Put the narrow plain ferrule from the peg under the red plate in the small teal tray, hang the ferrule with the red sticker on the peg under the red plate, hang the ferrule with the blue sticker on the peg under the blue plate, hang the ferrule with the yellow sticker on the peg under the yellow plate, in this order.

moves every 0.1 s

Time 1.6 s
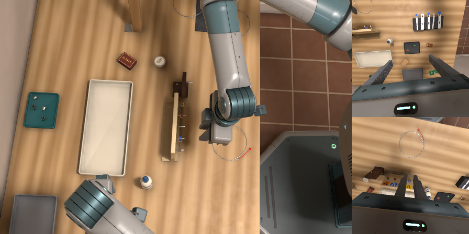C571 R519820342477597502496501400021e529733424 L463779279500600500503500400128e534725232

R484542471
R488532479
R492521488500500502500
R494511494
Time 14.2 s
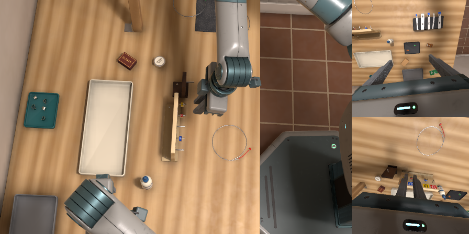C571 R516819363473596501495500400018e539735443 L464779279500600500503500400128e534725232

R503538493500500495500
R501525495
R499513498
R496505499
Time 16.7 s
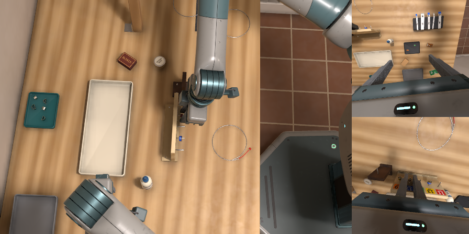C571 R507834361479598501495500400018e534744440 L463779279500600500503500400128e534725232

hold
hold
R501500500500500500497
hold
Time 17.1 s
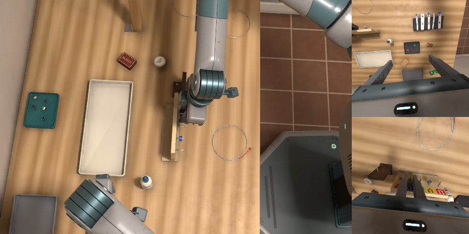C571 R506834361479598501495500400015e534744440 L463779279500600500503500400128e534725232

R501499500500500500497
hold
R501499500500500500497
hold
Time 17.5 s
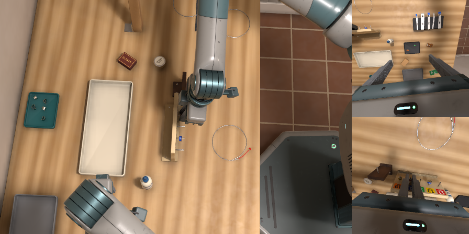C571 R506834361479598501495500400010e534744440 L463779279500600500503500400128e534725232

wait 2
R502498500
R505497499
R513496499
R520496496
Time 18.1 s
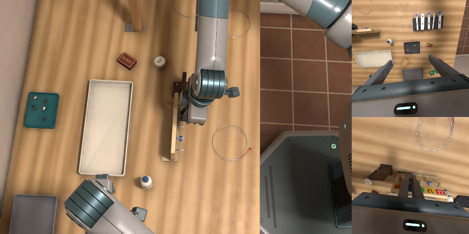C571 R508833361479598501495500400010e535743440 L463779279500600500503500400128e534725232

R520496482
R513497466
R506499453e477497454
R501500449
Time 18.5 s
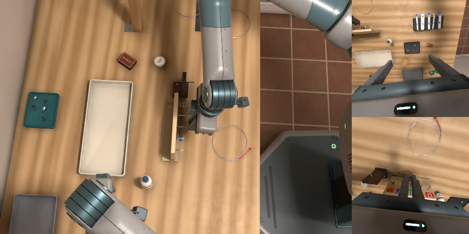C571 R513833352479598501495500400010e530742432 L463779279500600500503500400128e534725232

R499499454
R499499462
R499499473
R498499481
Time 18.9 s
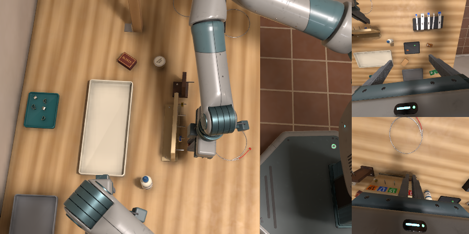C571 R512833337479598502495501400010e524742417 L463779279500600500503500400128e534725232

R497499489
R497500495
hold
hold
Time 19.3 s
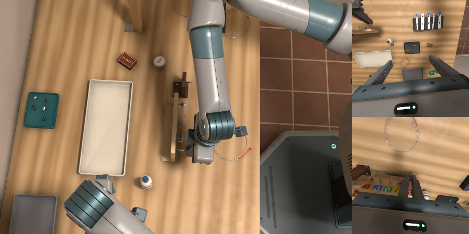C571 R511833334479598502495501400010e524743415 L463779279500600500503500400128e534725232

hold
R497500501
R494500501
R491501501
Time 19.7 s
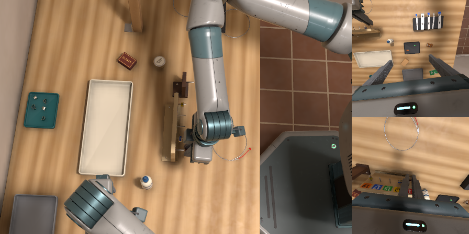C571 R509833335479598501495500400010e524743415 L463779279500600500503500400128e534725232

R491501501
R490501501
R490500501
R492501500
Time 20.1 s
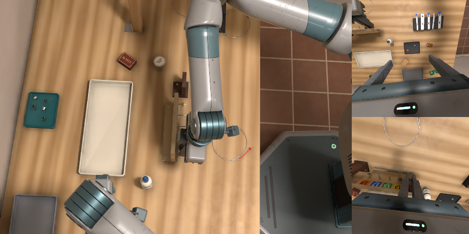C571 R506834335480598501495500400010e523744415 L463779279500600500503500400128e534725232

R495501500
hold
hold
hold
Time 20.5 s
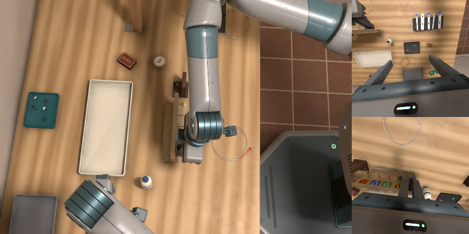C571 R505834335479598501495500400010e523744415 L463779279500600500503500400128e534725232

R500500500500500500509
hold
hold
hold
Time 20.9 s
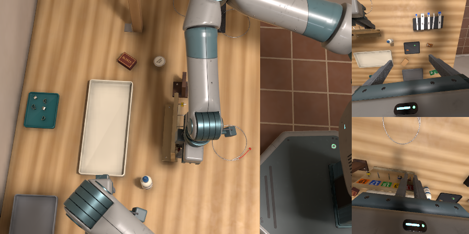C571 R504834335480598501495500400019e523744415 L463779279500600500503500400128e534725232

R503498500
R512497500
R521496501500500501504e501494502
R523497510
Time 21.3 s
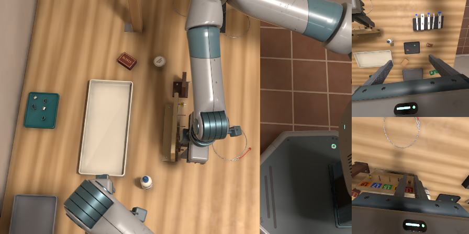C571 R509834335479598501495500400023e523744415 L463779279500600500503500400128e534725232

R519499520500500500500
R511502524
R504502522
R500502513
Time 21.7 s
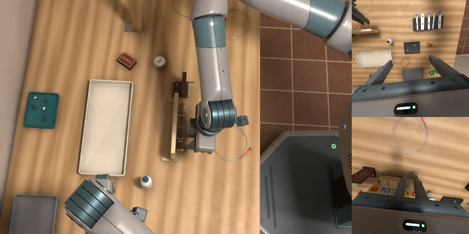C571 R512834342479598501495500400023e526743422 L463779279500600500503500400128e534725232

R498500506
R498500501
hold
hold
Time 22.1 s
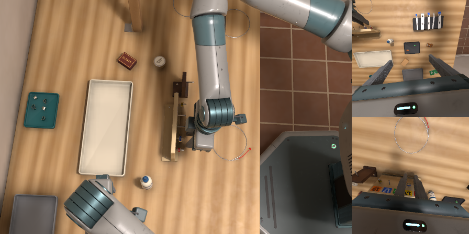C571 R511834343479598501495500400023e526743423 L463779279500600500503500400128e534725232

hold
hold
hold
R493499501
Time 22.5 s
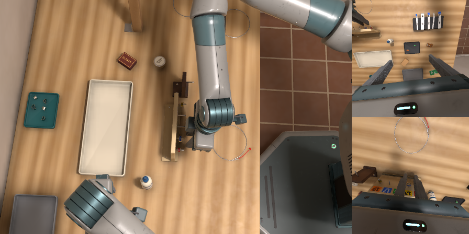C571 R511834343479598501495500400023e526743423 L463779279500600500503500400128e534725232

R486500502
R485500502
R489500502
hold
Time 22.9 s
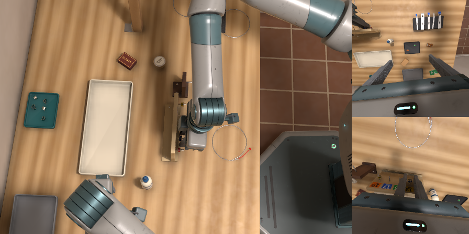C571 R506835344479598501495500400023e526744424 L463779279500600500503500400128e534725232

hold
hold
R501499500500500500497
hold
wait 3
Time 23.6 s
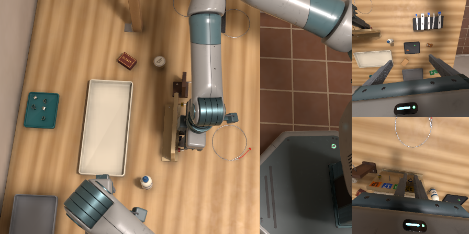C571 R506835344480598501495500400023e526744424 L463779279500600500503500400128e534725232

hold
R501499500500500501497
hold
R501499500500500500497
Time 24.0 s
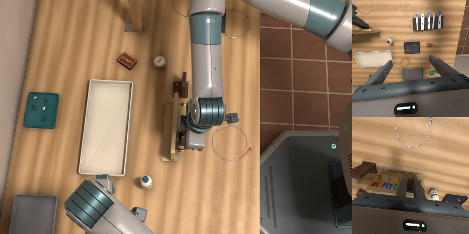C571 R506835344479598501495500400017e526744424 L463779279500600500503500400128e534725232

hold
hold
hold
R502498500
R505496500
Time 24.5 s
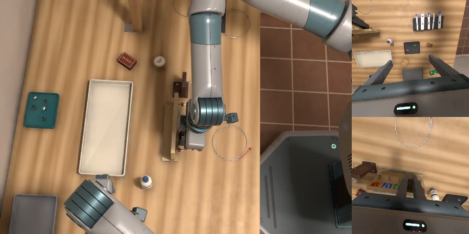C571 R506835344479598501495500400017e526744424 L463779279500600500503500400128e534725232

R513495499
R521495502
R521496516e507496515
R516497532e514497531
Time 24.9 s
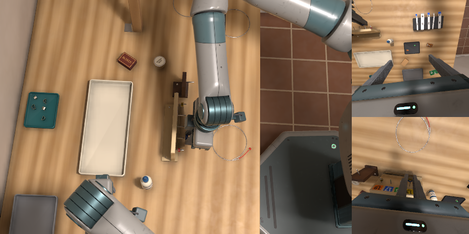C571 R511833345479598501495500400017e527743425 L463779279500600500503500400128e534725232

R510498540e518499538
R506499538e518502537
R502500529e514502526
R500500520
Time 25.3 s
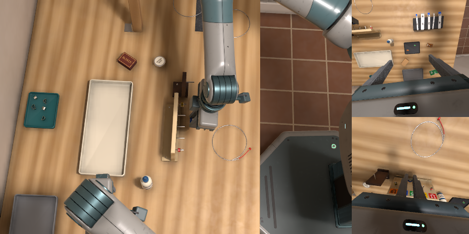C571 R514833358479598501495500400017e533742438 L463779279500600500503500400128e534725232

R498500510
R498499504
R498499501
hold
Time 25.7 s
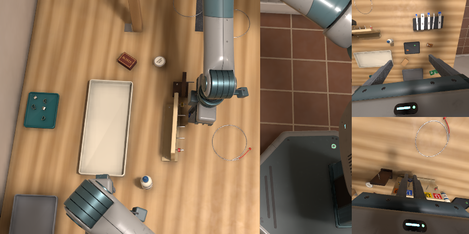C571 R513833361479598501495500400017e535743441 L463779279500600500503500400128e534725232

hold
hold
R498500500
R495500500
R492500501
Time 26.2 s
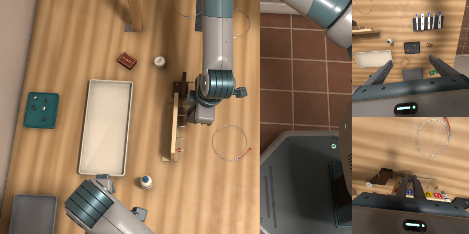C571 R512833361479598501495500400017e535743441 L463779279500600500503500400128e534725232

R491500501
R490501501
R491501500
R493502500
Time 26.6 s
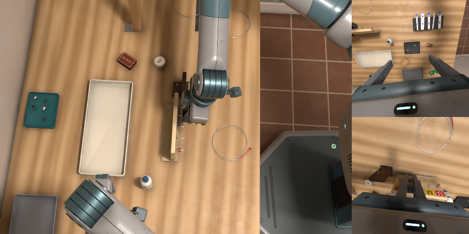C571 R508834361480598501495500400017e535743441 L463779279500600500503500400128e534725232

R495502500
hold
hold
hold
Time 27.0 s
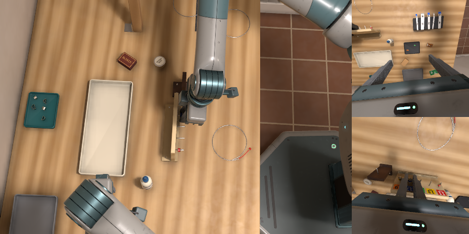C571 R507835361479598501495500400017e534744440 L463779279500600500503500400128e534725232

R501499500500500501508
hold
hold
hold
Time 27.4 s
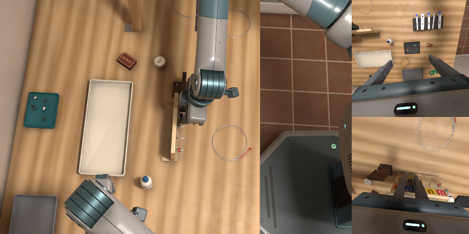C571 R507835361479598501495500400025e535744440 L463779279500600500503500400128e534725232

R502499499
R511498499
R521496500500500500497
R523495510
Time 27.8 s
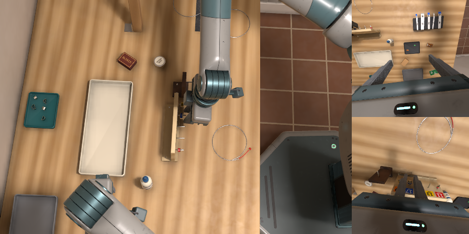C571 R511834361479598501495500400022e535744441 L463779279500600500503500400128e534725232

R518495520
R509497524
R503499520e512500517
R499500512
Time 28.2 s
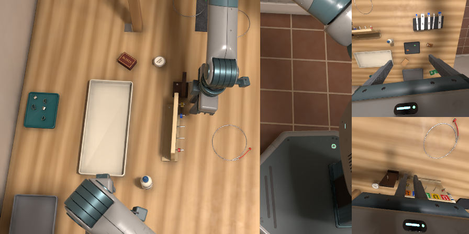C571 R514833369479598501495500400022e540744448 L463779279500600500503500400128e534725232

R497500505
R498499501
hold
hold
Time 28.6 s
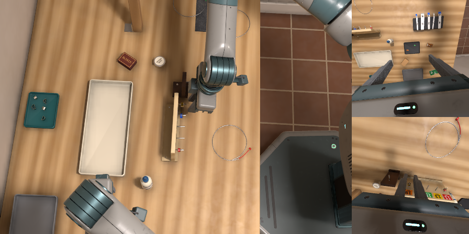C571 R513833370479598501495500400022e540744449 L463779279500600500503500400128e534725232

hold
R495500500
R489501500
R486501501
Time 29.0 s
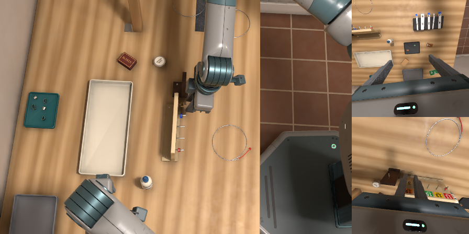C571 R510834370479598501495500400022e540744449 L463779279500600500503500400128e534725232

R487501501
R492500500
R495500500500500500500
hold
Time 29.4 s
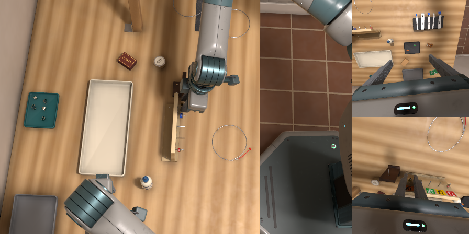C571 R507834370479598501495500400022e540744448 L463779279500600500503500400128e534725232

hold
hold
R501499500500500500497
hold
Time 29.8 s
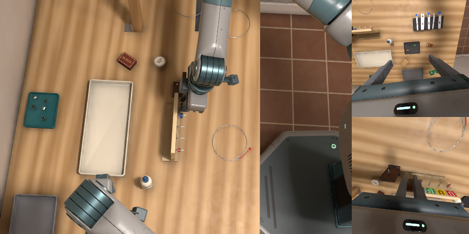C571 R507834370479598501495500400019e540744448 L463779279500600500503500400128e534725232

R501499499500500500497
hold
R501499499500500500497
R501499500
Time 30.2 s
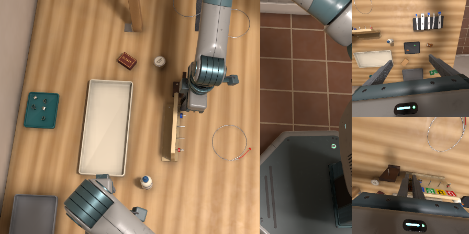C571 R507834370479598501495500400013e540744448 L463779279500600500503500400128e534725232

R501499500500500500497
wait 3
R502498500
R505497500
R513496499
R521495495
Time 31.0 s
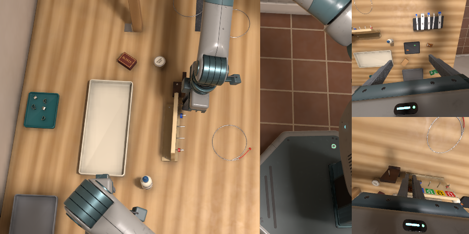C571 R509833370479598501495500400013e540744449 L463779279500600500503500400128e534725232

R520496481e490495484
R513497465e479495467
R505499453e472496454
R500499449e472498451
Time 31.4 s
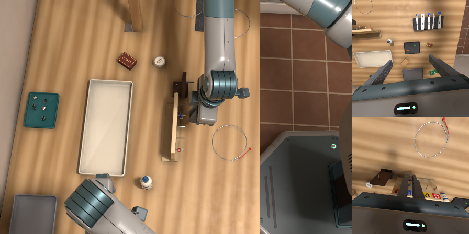C571 R513833360479598501495500400013e535742440 L463779279500600500503500400128e534725232

R499499454
R499499462
R499499473
R498499481
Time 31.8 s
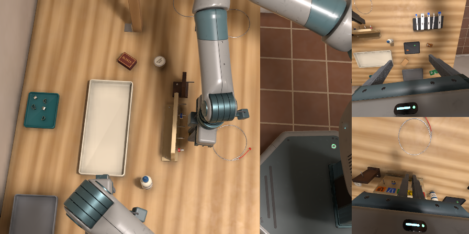C571 R512833345480598502495501400013e528742426 L463779279500600500503500400128e534725232

R497499490
R497500495
hold
hold
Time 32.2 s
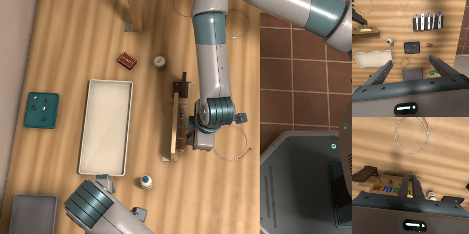C571 R511833343479598501495500400013e526742423 L463779279500600500503500400128e534725232

R501499501
hold
hold
R498499501
R495500501
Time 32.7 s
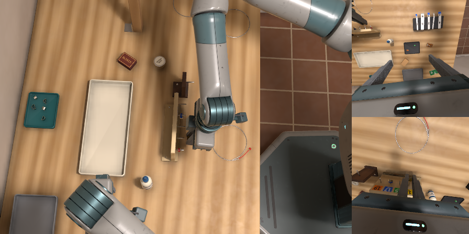C571 R511833343479598501495500400013e527742424 L463779279500600500503500400128e534725232

R493500501
R492501501
R491501500
R490501500
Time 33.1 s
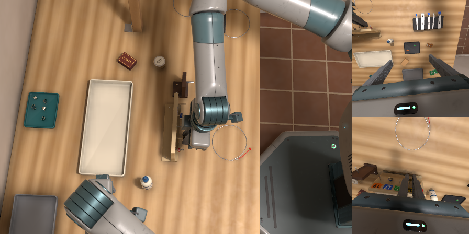C571 R508833344480598501495500400013e527743424 L463779279500600500503500400128e534725232

R492501500
R495501500
hold
R500500500
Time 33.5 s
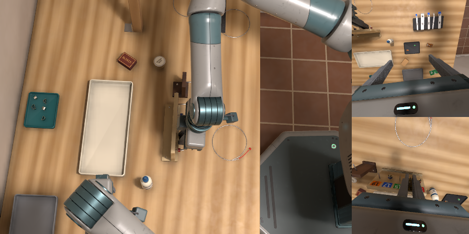C571 R506834344480598501495500400013e526744424 L463779279500600500503500400128e534725232

hold
hold
R501499500500500500508
hold
hold
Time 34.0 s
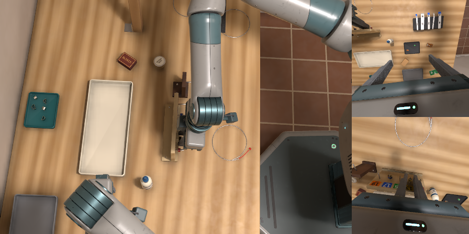C571 R505834344480598501495500400021e526744424 L463779279500600500503500400128e534725232

hold
R506498500
R516497500
R526490499e501492498
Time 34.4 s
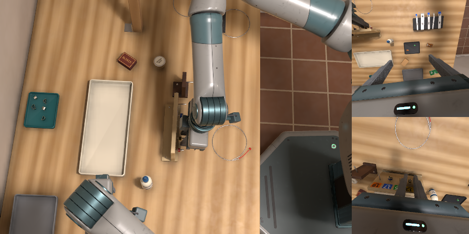C571 R508834344480598501495500400021e526744424 L463779279500600500503500400128e534725232

R532479499e503484497
R531468498e505477499
R524460499e508472501
R516460499500500500500
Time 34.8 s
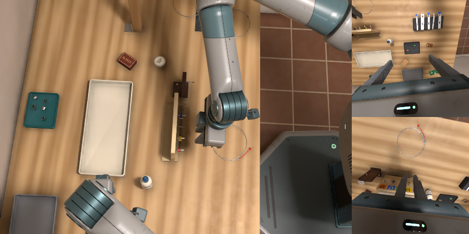C571 R518823343479598501495500400021e528736424 L463779279500600500503500400128e534725232

R510467500
R507477500500500500540
R505486500500500500540
R503493500500500500540
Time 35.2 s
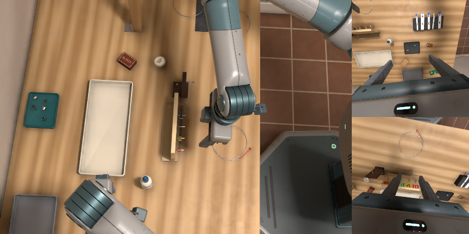C571 R520815343479598501495500400072e531730425 L463779279500600500503500400128e534725232

R502496500500500500514
R501498500
hold
hold
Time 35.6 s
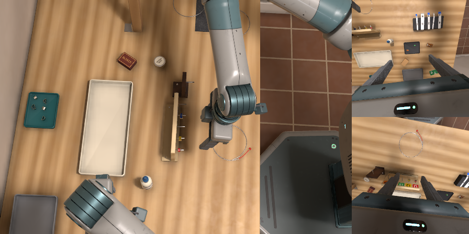C571 R520814343479598501495500400075e531729425 L463779279500600500503500400128e534725232

hold
hold
hold
hold
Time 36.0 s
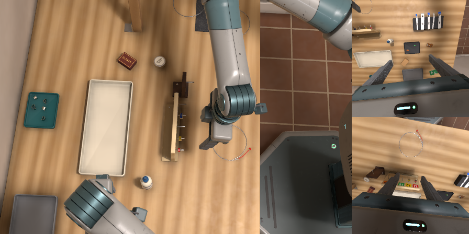C571 R520815343479598501495500400075e531729425 L463779279500600500503500400128e534725232

hold
